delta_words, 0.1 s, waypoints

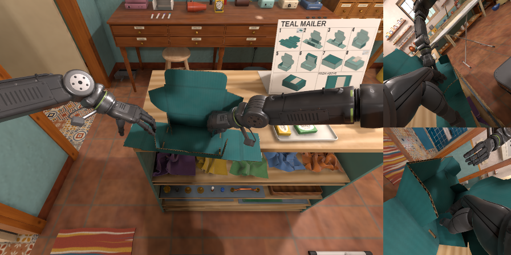R 86 512 412, 2 93 36, -99 -3 14, 0, tips 18 38 103, 17 47 105, 3 40 104, -10 36 99, -20 39 91. L -170 442 348, 10 99 0, -99 10 3, 81, tips 13 11 103, 18 -90 104, 4 -90 105, -11 -90 101, -24 -89 85. Base. Head 0 50. Camera 1373, 0 77 64, 100 0 0

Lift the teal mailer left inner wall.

R down 6 tipaway 0t502537472i499474485m502490493r500501500l496500500 L left 29 down 19 away 32 tipaway 1 ccw 5 tipright 5 close 14t500489501i500511501m500510500r500511501l501509504 B500500500 E499500
